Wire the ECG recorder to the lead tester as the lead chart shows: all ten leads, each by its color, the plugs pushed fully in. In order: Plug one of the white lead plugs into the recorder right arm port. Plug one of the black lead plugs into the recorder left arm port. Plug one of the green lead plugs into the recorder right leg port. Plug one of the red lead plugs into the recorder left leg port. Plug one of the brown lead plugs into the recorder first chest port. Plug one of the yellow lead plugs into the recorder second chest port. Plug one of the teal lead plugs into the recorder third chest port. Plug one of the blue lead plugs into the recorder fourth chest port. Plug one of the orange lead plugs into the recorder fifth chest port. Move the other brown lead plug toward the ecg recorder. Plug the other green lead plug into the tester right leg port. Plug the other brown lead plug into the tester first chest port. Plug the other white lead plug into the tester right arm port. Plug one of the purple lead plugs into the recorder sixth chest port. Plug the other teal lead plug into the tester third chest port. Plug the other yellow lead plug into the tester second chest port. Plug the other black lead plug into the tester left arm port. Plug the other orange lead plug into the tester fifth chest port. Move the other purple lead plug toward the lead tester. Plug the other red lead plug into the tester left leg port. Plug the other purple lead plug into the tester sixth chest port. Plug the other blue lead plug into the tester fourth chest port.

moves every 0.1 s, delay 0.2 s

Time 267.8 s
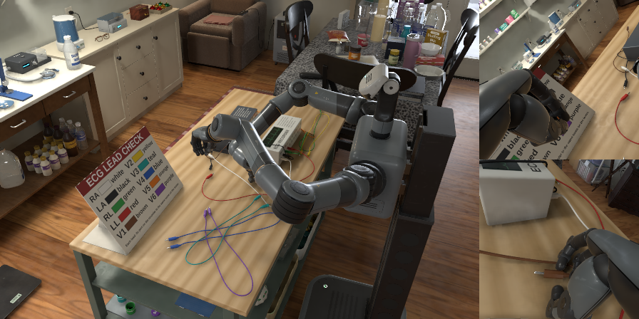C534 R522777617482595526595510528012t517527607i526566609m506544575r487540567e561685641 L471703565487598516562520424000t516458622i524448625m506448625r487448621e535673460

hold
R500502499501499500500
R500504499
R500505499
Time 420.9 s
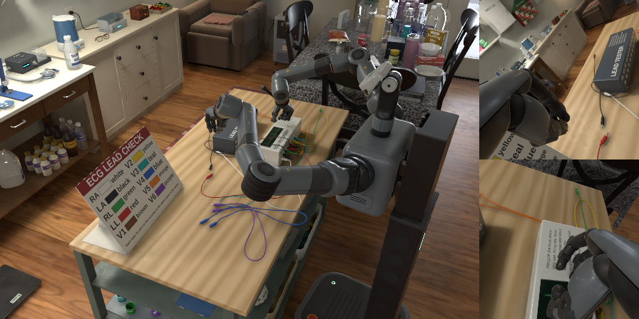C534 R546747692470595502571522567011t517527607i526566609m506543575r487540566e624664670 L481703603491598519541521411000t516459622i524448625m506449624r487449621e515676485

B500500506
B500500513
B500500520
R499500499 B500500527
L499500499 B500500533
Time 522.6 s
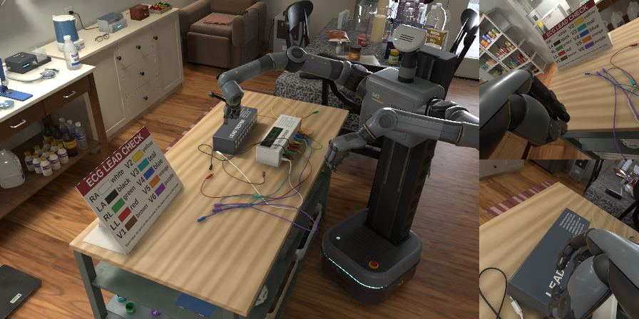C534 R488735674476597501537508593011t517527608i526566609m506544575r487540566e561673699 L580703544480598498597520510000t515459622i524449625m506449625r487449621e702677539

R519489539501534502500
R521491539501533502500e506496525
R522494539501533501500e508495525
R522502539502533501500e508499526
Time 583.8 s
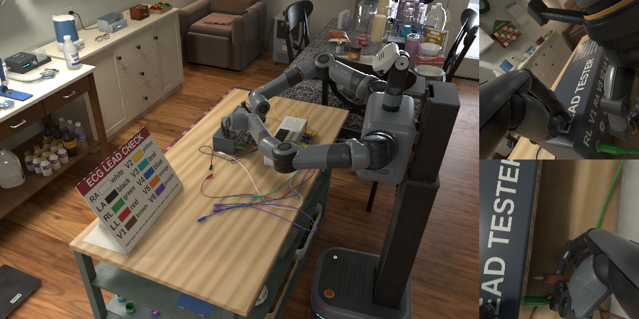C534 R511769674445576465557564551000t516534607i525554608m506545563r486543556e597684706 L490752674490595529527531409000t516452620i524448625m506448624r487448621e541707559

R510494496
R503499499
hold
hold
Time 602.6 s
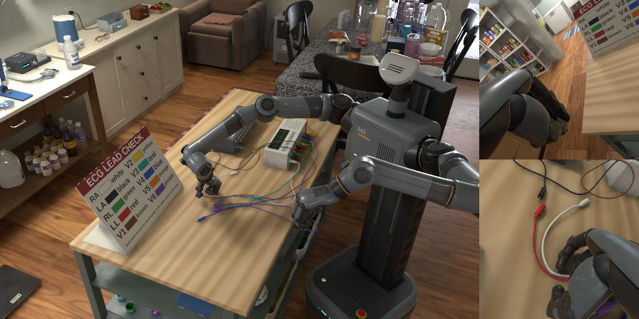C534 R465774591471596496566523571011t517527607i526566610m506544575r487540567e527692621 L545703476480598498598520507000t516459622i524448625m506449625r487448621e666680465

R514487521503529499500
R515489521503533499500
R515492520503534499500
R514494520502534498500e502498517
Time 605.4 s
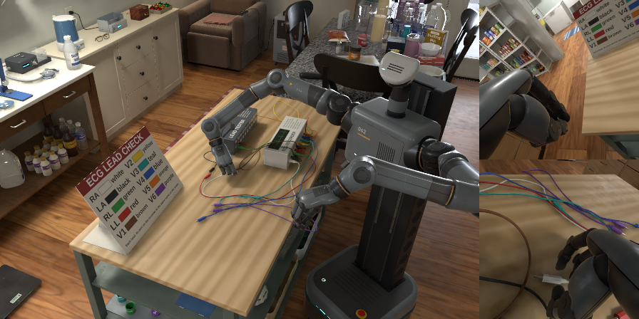C534 R493773629528595515519510402011t517527607i526565609m506544575r487540567e543686670 L545703476480598498598520507000t516459622i524448625m506449625r487448621e666680465

R500506500
R500506500
R500505500
R500505500
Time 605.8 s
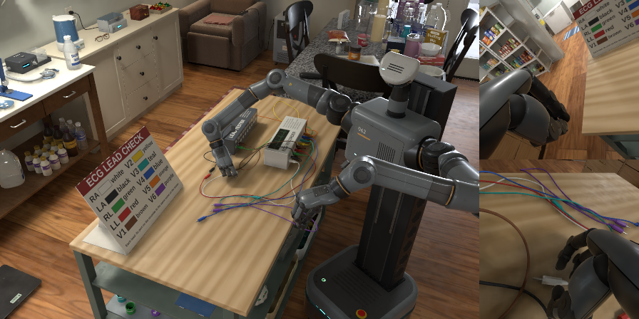C534 R493775628529595515518510402011t517527607i526565609m506544575r487540567e542686669 L545703476480598498598520507000t516459622i524448625m506449625r487448621e666680465

R500505500
R500505500
R500505500
R500499500
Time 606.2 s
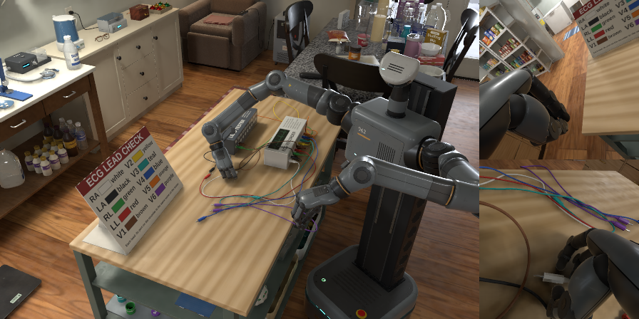C534 R493778628529595515518510402011t517527607i526565609m506544575r487540567e542687668 L545703476480598498598520507000t516458622i524448625m506449625r487448621e666680465

R500499501i500501501
hold
hold
hold
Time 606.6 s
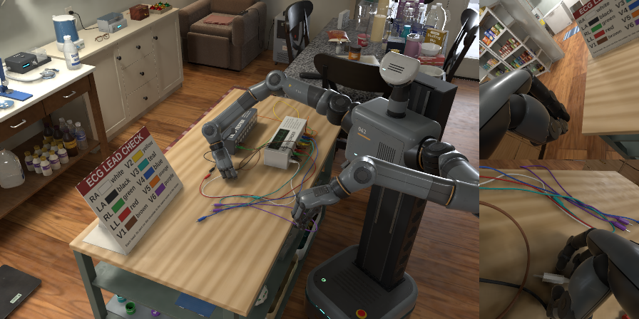C534 R493778628529595514518510402011t517527607i526565609m506544575r487540567e542687668 L545703476480598498598520507000t516458622i524448625m506449625r487448621e666680465

hold
hold
Rt500501500i500499500
Rt500505500i499495500
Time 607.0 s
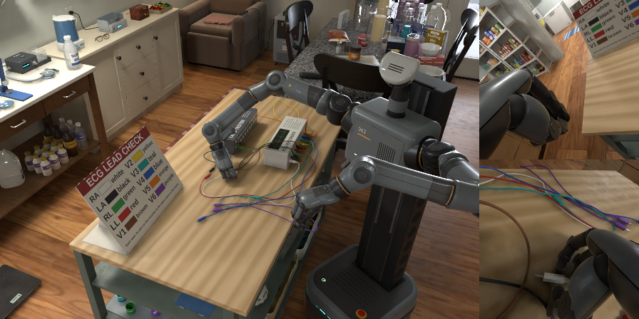C534 R493778628529595515518510402011t517527607i526565609m506544575r487540567e542687668 L545703476480598498598520507000t516458622i524448625m506449625r487448621e666680465

R500500500501500500500
Ri499495500
Ri499495500
Ri499495500
Rt500501500i499495500 Lt500499499
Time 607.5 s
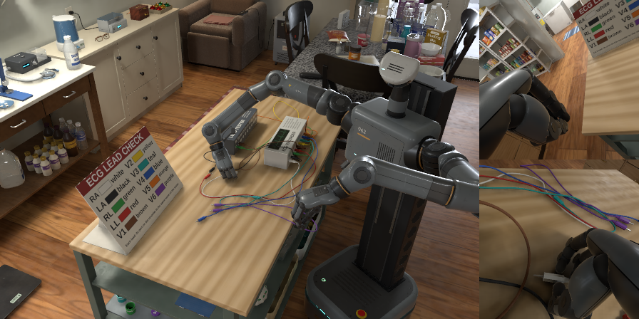C534 R493778628529595515518511402004t517532607i525560609m506544575r487540567e542687668 L545703476480598498598520507000t516458622i524448625m506449625r487448621e666680465

Rt500503500i500499500
R500501500t501504498i500496497r500500499
Rt501510495i499490494m500500497r500500497
R500502500t502515493i499486492
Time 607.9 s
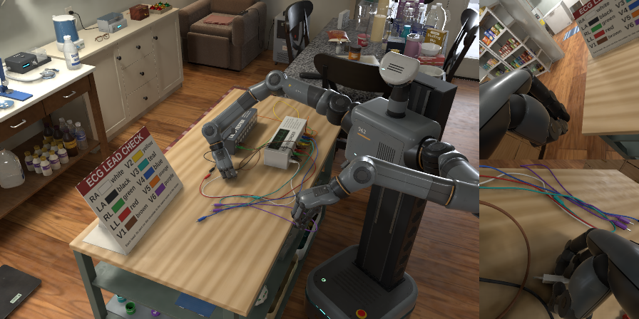C534 R493778628529595515518511402001t517532608i525556609m506544575r487540567e542687668 L545703476480598498598520507000t516459622i524448625m506449625r487448621e666680465

Rm500500497r500500497
Ri499487492m500500497r500500497
Rt504516492i499485490m500500497r500500497
Rm500500497r500500497
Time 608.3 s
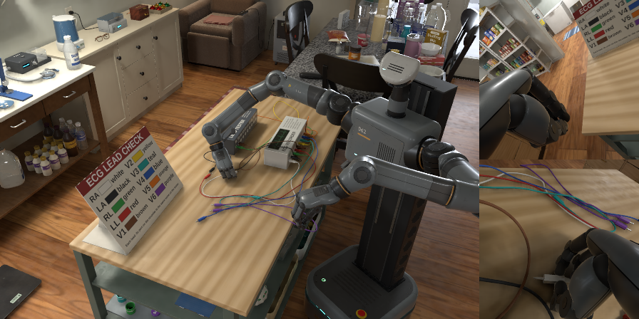C534 R493778628529595515518510402000t516534607i525554608m506544572r487540564e542687668 L545703476480598498598520507000t516459622i524448625m506449625r487448621e666680465

R500499500m500500497r500500497 Lt501498500
R501489499500499500500m500500497
R502476496500497500500t504513494i499488492m500500497r500501497
R506463489502489501500t503509497i499491496m500500497
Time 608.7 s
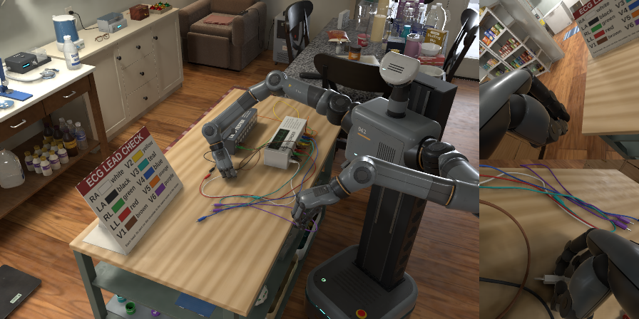C534 R493778628529595515518511402000t515535607i525554608m506544568r487541560e542687668 L545703476480598498598520507000t516459622i524448625m506449625r487448621e666680465

R512456481503480501500
R517458472503474502500t503511495i499490494m500501498r500501499
R520465467503471502500t504513494i499488492r500502499
R521472464503469503500t504515493i499487491
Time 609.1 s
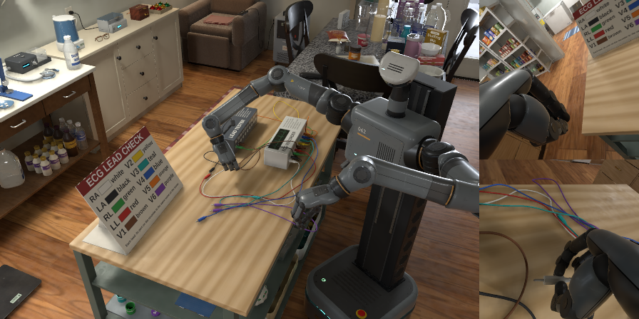C534 R496764624524595522533513407000t515534607i525554609m506544564r487541557e544682669 L545702476480598498598520507000t516458622i524448625m506449625r487448621e666680465

R522478462503469503500t505516492i499486490
R523483463502470503500
R523486464502470503500t505514493i499487491e489491478
R522488466501471504500t504509496i499491494
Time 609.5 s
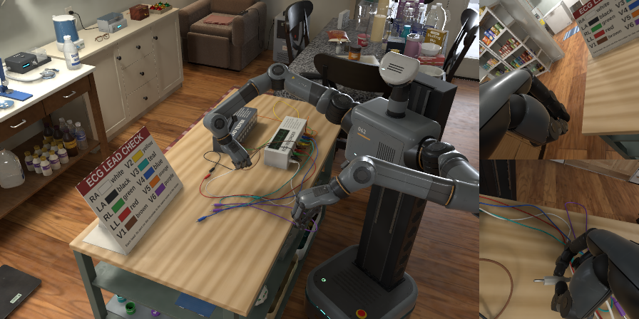C534 R504751609507594533570519431000t515535607i525554609m506545563r486543556e541679664 L545703476480598498598520507000t516458622i524448625m506449625r487448621e666680465

R521490468500472504500t503507497i499493496
R519492473500475503500
R514493478500480502500
R508496487500488501500
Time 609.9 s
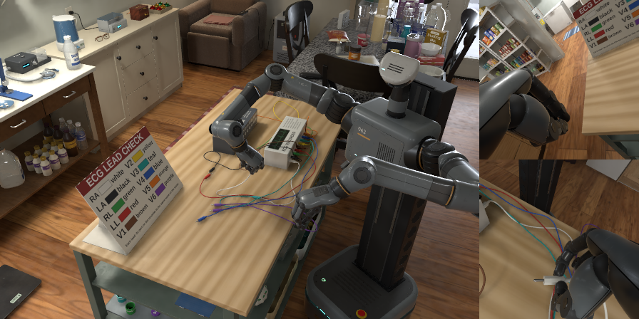C534 R513746594486593533591525468000t515534607i525554609m506545563r486543556e537676655 L545703475480598498598520507000t516458622i524448625m506449625r487448621e666680465

hold
hold
R500500501
hold
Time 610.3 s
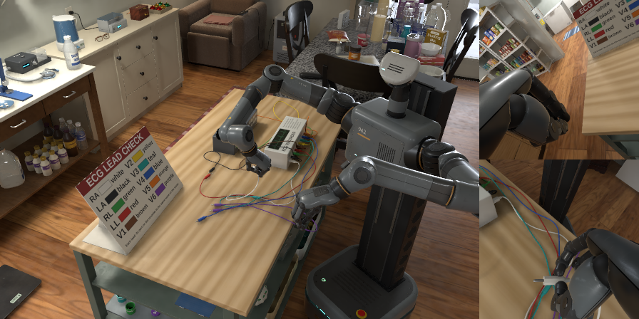C534 R517744588477593529595527487000t515534608i525554609m506545563r486543556e535675651 L545703475480598498598520507000t516458622i524448625m506449625r487448621e666680465

hold
hold
B500500495
B500500486
B500500474
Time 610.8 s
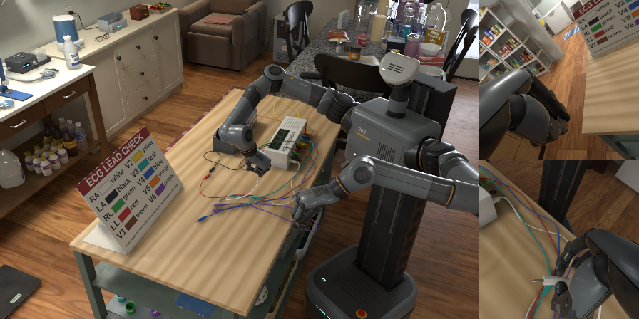C534 R517744588478593529595527486000t515534608i525554609m506545563r486543556e535675651 L545703476480598498598520507000t516458622i524448625m506449625r487448621e666680465

L499500502 B500500464
R500500502 B500500455
B500500446
L500499501 B500500438
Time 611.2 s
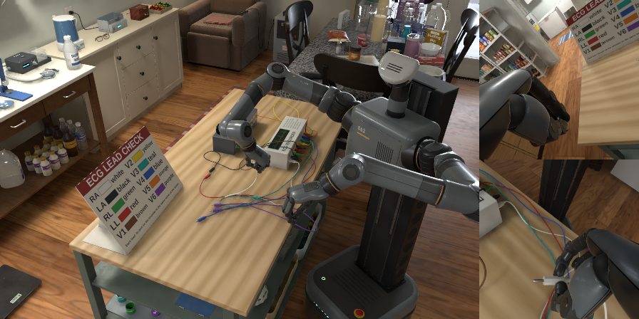C534 R517744597480593531594527480000t515534608i525554609m506545563r486543556e539675658 L537703483480598499598520500000t516458622i524448625m506449625r487448621e657680465

R500500501 L499499501 B500500433
B500500428
L500500501 B500500423
B500500420
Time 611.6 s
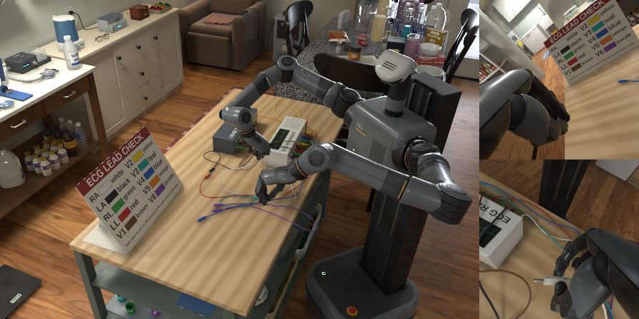C534 R520744621485593534589527463000t515534608i525554609m506545563r486543556e552675677 L519703505480598503596520483000t516458622i524448625m506449625r487448621e634680465

B500500419
B500500420
B500500423
B500500426
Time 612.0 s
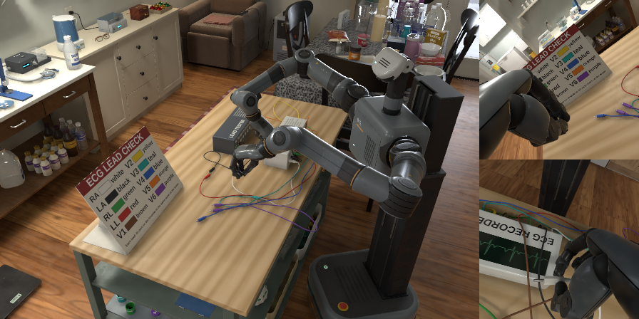C534 R530744651494593536578527443000t515534608i525554609m506545563r486543556e575675698 L502703538481598507590520461000t516458622i524448625m506449625r487448621e604680473

B500500431
B500500437
B500500444
B500500453
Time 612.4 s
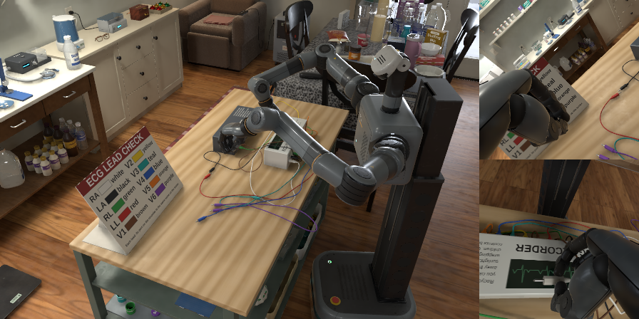C534 R546744676502593536563527427000t515534608i525554609m506545563r486543556e600675712 L493703573483598511579520442000t516458622i524448625m506449625r487448621e578680486

R500499499 Lt500499499 B500500463
L500500498 B500500473
B500500483
R499500498 L500500497
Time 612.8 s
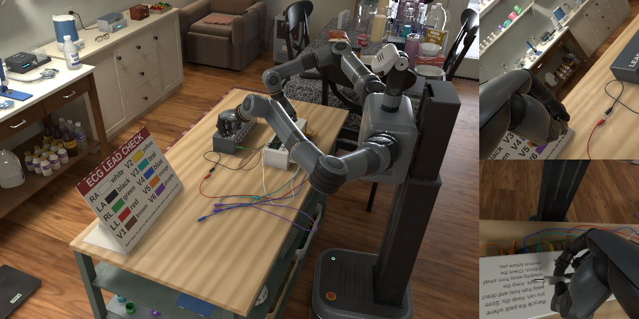C534 R559744691507593536552527419000t515534608i525554610m506545563r486543556e618675718 L492703596485598513569520431000t516458622i524448625m506449625r487448621e563680498

hold
Lt501498500
hold
hold
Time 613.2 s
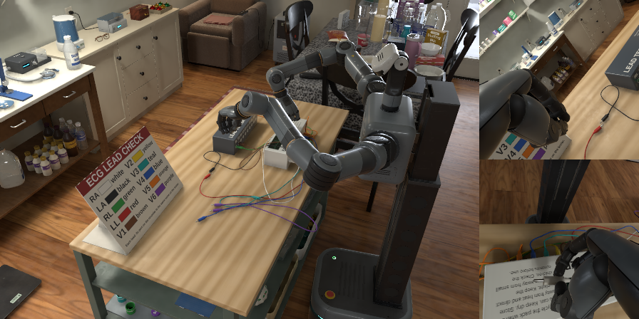C534 R562744693509593536549527417000t515534608i525554609m506545563r486543556e621675719 L492703601486598514567520428000t516459622i524448625m506449625r487448621e560680500

Rt503509496i499491495
hold
R500499500
hold
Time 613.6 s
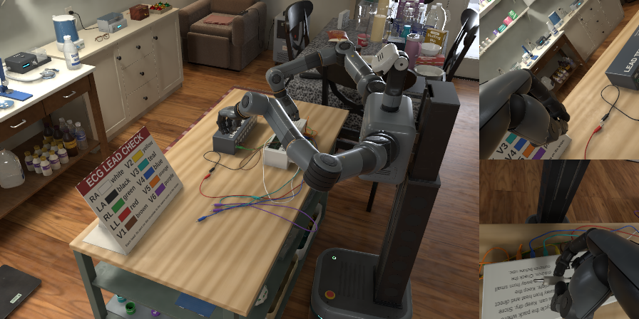C534 R562744693508593536549527417000t515534608i525554610m506545563r486543556e621675719 L492703600486598514567520429000t516459622i524448625m506449625r487448621e561680500

hold
R498497491501492501500 L500500501
R495494481501483502500 L501500503
R492491472502476503500 L500500503500501500500
R489490468502471504500 L500500505
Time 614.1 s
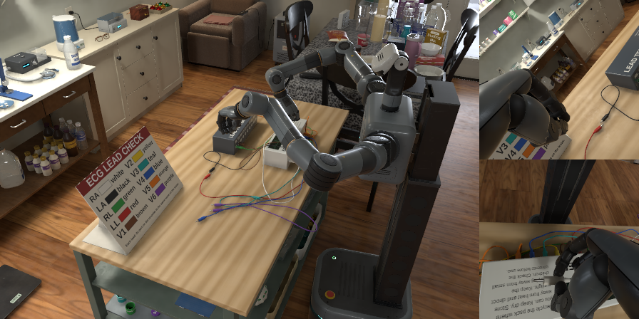C534 R561743690504593537556528422000t515534608i525554610m506545563r486543556e620674718 L492703601486598514567520429000t516459622i524448625m506449625r487448621e560680500

R485489472502469504500 L500505516500501500500
R480488481501469504500t503511496i499490494 L500512530500502500500
R472490492500468505500t504512494i499488492 L498519544501504501500
R465492501500468505500t504511495i499489493e485494489 L497524553502507501500
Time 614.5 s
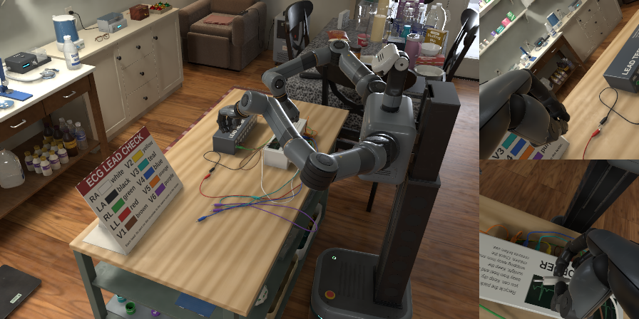C534 R555739678483591537582534453000t515534608i525554610m506545563r486543556e612672714 L492704606486598514566520427000t516459622i524448625m506449625r487448621e558681502

R462492505500468505500t503510496i499491494e487494490 L497527556502509501500
R461491506499468505500 L497529557502511502500
R460492506498468504500t504511495i499489493 L497529557503512502500e483517542
R458494506498468504500t504513494i499488492 L498530557503512502500e486517545
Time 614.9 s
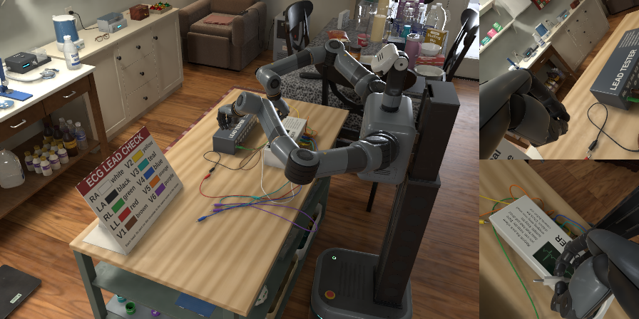C534 R538735678461590522591540496000t515534608i525554610m506545563r486543556e605670710 L490715629487598518557522421000t516459622i524448625m506449625r487448621e548687517

R456497506498469505500t504515493i499486491 L498532557503512502500e489518545
R459504506497470505500t505516492i499485490 L499535555504511502500e493519547
R473524506496470504500t505518490i499484488 L501536551503510501500
R488541506496470503500 L502535547503509501500
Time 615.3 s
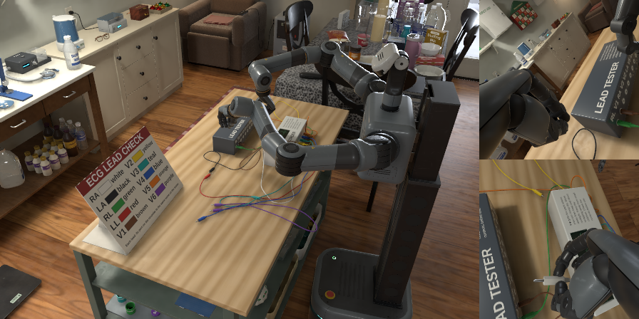C534 R520733679451587498581546536000t515535608i525554610m506545563r486543556e600670706 L489728654489597523541526413000t516459622i524448625m506449625r487448621e542694537

R499545506497476503500t506517491 L504533538502507501500
R503538505498484502500t506517491i499483488 L504528527502505501500
R503523502499492501500 L503516513
Rt506516492i499485490
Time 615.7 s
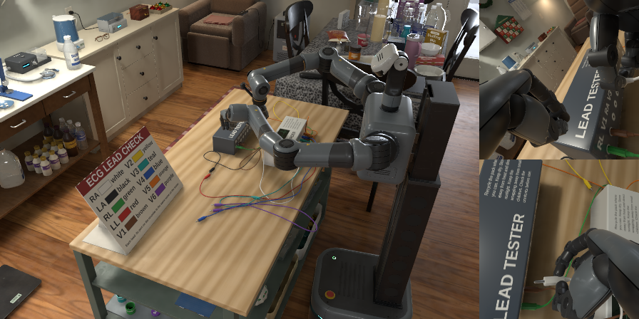C534 R515749681454585474559551562000t514535607i525554609m506545563r486543556e600677709 L491743673491596527530528409000t516459622i524448625m506449625r487448621e542702556

Rt505514493i499486491
Rt504510496i499490494
Rt504509497i499491495
hold
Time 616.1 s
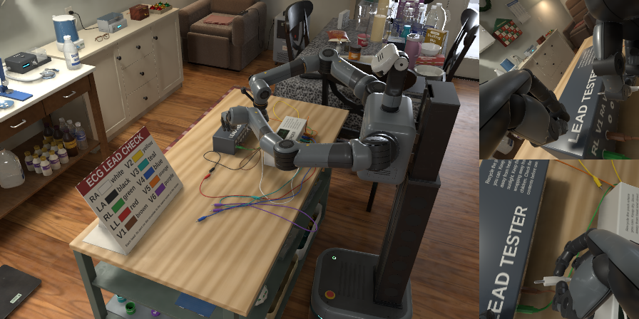C534 R515752681454584472556552564000t514535607i524554610m506545563r486543556e601680710 L491746674491595528529530409000t516459622i524448625m506449625r487448621e542705559

Rt504509496
R500500500
hold
hold
hold
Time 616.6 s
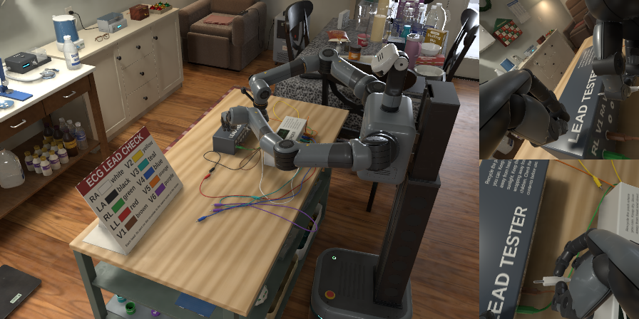C534 R515752681454584472557552564000t514535608i525554610m506545563r486543556e601680710 L491746674491595528529530409000t516459622i524448625m506449625r487448621e542705559

hold
hold
hold
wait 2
R502507499498502499500
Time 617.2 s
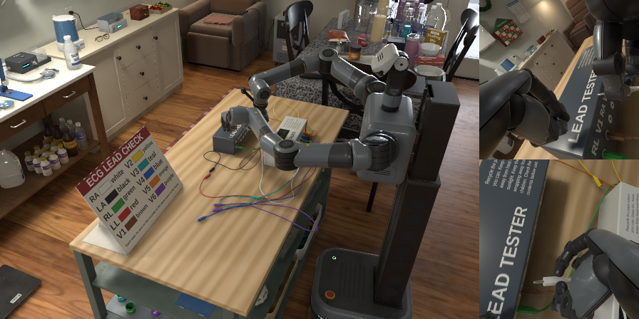C534 R515753681454584472557552564000t514535608i525554610m506545563r486543556e601680710 L491746674491596528529530409000t516459622i524448625m506449625r487448621e542705559

R505513498497504497500
R506516497496505496500
R505516497496506496500
R505516497496506496500
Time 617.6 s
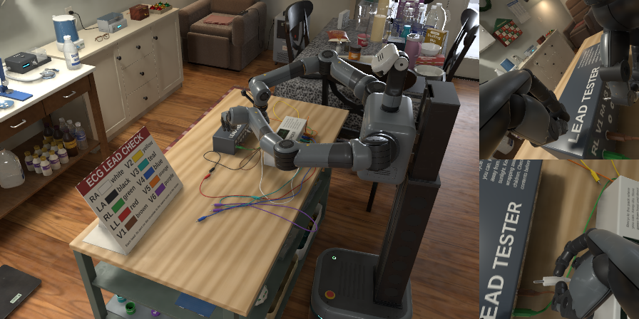C534 R516756681456585471560552560000t514535608i525554610m506545563r486543556e600681710 L491746674491596528529530409000t516459622i524448625m506449625r487448621e542705559

R505516497496505496500
R505516498496505496500 L500500500
R505515498496505496500
R503509498
